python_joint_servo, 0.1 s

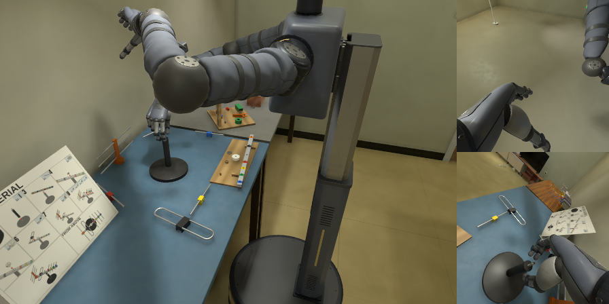R joints 66 15 -82 72 95 -58 -49, 523 60 169, 0 0 -100, -12 99 0, 37, tips 15 21 124, 24 73 125, 6 73 125, -10 40 66, -22 39 59. L joints 117 70 -101 127 56 -26 11, 548 165 545, 79 -10 -61, -26 84 -48, 96, tips 15 12 123, 21 -106 124, 4 -106 125, -13 -107 122, -28 -104 102. Torso joints 831. Camera -51 993 792, 27 -79 -55, -95 -32 0
right.servo_j([1.155, 0.256, -1.434, 1.258, 1.656, -1.009, -0.862])
right.gripper.move(0.037)
right.move_thumb(0.015, 0.021, 0.124)
right.move_index(0.024, 0.073, 0.125)
right.move_middle(0.006, 0.073, 0.125)
right.move_ring(-0.010, 0.040, 0.066)
right.move_little(-0.022, 0.039, 0.059)
left.servo_j([2.036, 1.217, -1.767, 2.209, 0.978, -0.456, 0.184])
left.gripper.move(0.096)
left.move_thumb(0.015, 0.012, 0.123)
left.move_index(0.021, -0.106, 0.124)
left.move_middle(0.004, -0.106, 0.125)
left.move_ring(-0.013, -0.107, 0.122)
left.move_little(-0.028, -0.104, 0.102)
torso.move(0.831)

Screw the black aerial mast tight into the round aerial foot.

right.servo_j([1.121, 0.244, -1.436, 1.224, 1.645, -0.987, -0.896])
right.gripper.move(0.032)
right.move_thumb(0.015, 0.025, 0.124)
right.move_index(0.024, 0.069, 0.125)
right.move_middle(0.006, 0.069, 0.125)
right.move_ring(-0.010, 0.040, 0.065)
right.move_little(-0.021, 0.039, 0.059)
